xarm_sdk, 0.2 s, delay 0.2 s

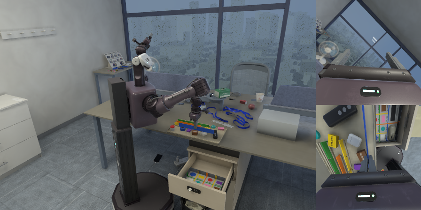R 412 -149 396, 0 0 -100, -81 -59 0, 2. L 295 442 999, 56 77 30, 46 -60 65, 110. Base. Camera -390 -1376 1179, 35 86 -38, 92 -40 -5
right.set_servo_cartesian([412.3, -148.6, 396.1, -179.8, -0.1, -53.8])
right.set_gripper_position(18)
left.set_servo_cartesian([295.0, 441.9, 998.7, 65.1, -43.9, 161.6])
left.set_gripper_position(850)
base.move(0.0, 0.0, 0.0)

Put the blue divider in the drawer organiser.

right.set_servo_cartesian([369.2, -228.7, 360.8, -179.9, -0.6, -53.7])
right.set_gripper_position(0)
left.set_servo_cartesian([295.0, 441.1, 998.8, 65.2, -43.8, 161.5])
